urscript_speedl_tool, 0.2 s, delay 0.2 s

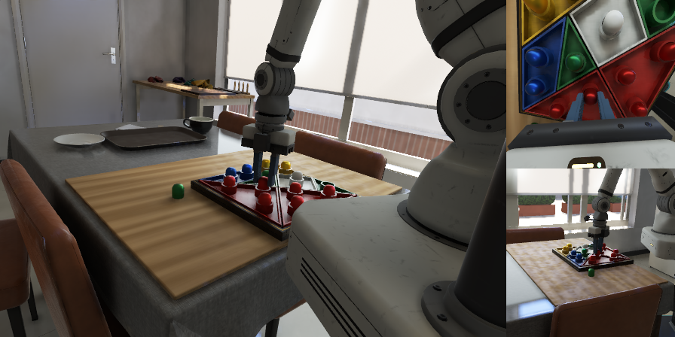R 48 256 699, 0 100 0, 89 0 -45, 25. Camera 321, 3 32 95, 100 -9 0

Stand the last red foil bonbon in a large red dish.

speedl(in_tool([0.000, 0.000, 0.000, 0.00, 0.00, 0.00]), a=5)
rq_move(203)
